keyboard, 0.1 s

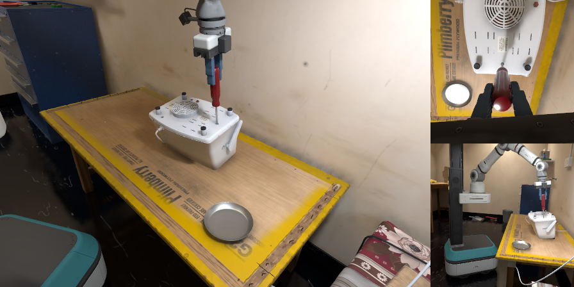R 8 213 694, 9 99 11, 52 -14 85, 25. Base. Camera 528, 2 52 85, 100 -4 0

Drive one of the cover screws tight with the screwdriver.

> i1 e13 j2 x25
